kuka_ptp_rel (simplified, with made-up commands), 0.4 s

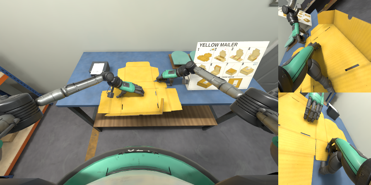R joints 54 34 -64 52 108 -54 -77, 569 -184 -1, 5 11 -99, 34 93 12, 28, tips 15 17 107, 16 77 107, 6 43 75, -10 40 66, -21 39 60. L joints 54 36 -76 81 92 -49 -55, 459 53 -4, 1 -2 -100, -9 100 -3, 96, tips 15 37 105, 22 -129 107, 4 -132 107, -13 -131 104, -30 -124 84. Torso joints 318. Base. Head -1 52. Camera 96 -1 564, 58 -1 -82, -1 -100 0

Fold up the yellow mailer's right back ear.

R: PTP_REL {A1 1.06, A2 0.09, A3 -2.64, A4 0.25, A5 1.79, A6 1.19, A7 0.23}
R: GRIP(28.8)
R: SET_thumb({thumb_x 1.2, thumb_y 0.6, thumb_z 0.8})
L: PTP_REL {A1 -0.05, A2 -0.02, A3 0.04, A4 -0.13, A5 0.10, A6 -0.01, A7 -0.17}
L: SET_thumb({thumb_x 1.2, thumb_y 0.0, thumb_z -0.2})
L: SET_middle({middle_x 0.2, middle_y 1.3, middle_z 0.0})
